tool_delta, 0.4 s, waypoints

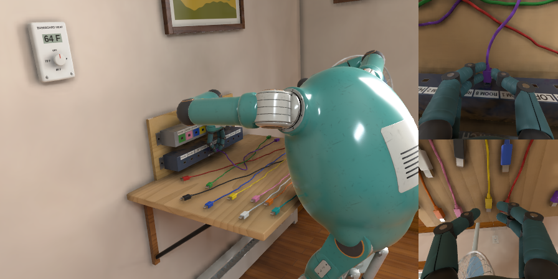R 436 488 1686, 6 99 11, -78 -2 63, 28, tips 0 -23 145, 12 22 146, -12 22 146. L -11 481 1533, -3 99 12, -65 7 -76, 8, tips 0 12 145, 12 -11 146, -12 -15 147. Base. Camera 553, -2 27 96, 100 9 0

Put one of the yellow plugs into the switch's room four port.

R500501500500500500501t500500500i500500500m500500500 L492500501500500500492t500485493i500511496m500513495 B500500500
